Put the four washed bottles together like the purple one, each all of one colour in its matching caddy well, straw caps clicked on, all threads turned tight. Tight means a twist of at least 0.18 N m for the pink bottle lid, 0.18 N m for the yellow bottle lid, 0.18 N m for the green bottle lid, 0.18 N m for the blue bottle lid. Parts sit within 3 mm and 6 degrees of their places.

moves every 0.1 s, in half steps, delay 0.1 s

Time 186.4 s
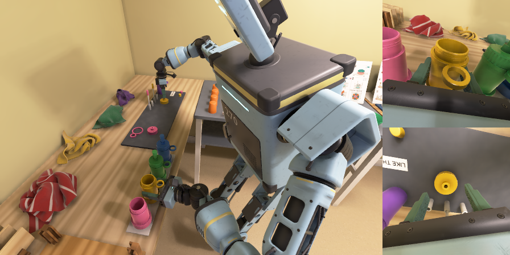C537 R451658555500600500521500402074e518573537 L456660367407517532532500595058e543629283

R501522501500488500500
R500528500500488500500
R500538500
R501544501500498500500
R501540499
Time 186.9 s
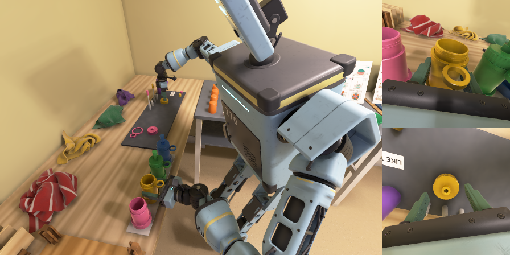C537 R451665556500600500530500404074e515574536 L456660367407517532532500595058e543628283

R500528500
R500516500
R500504500
hold
R501498501500500500480
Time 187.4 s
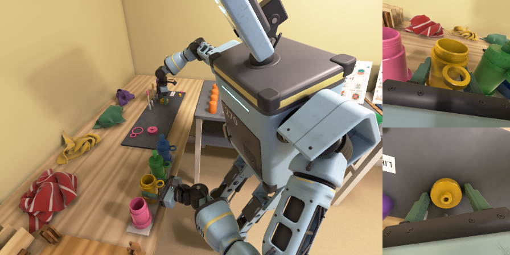C537 R451672556500600500530500405074e512575535 L456660367407517532532500595058e543628283

hold
R500500500
R500500500500500500492
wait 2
R500482500
R499462499
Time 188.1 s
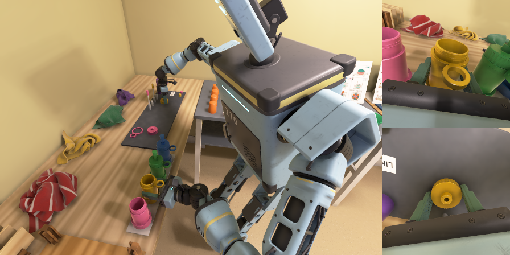C537 R451672556500600500530500405059e513575535 L456660367407517532532500595058e543629283

R497434497
R499416493
R498420483500496500500
R495436467500488500500e528494504
R492454446500468500500e518498502
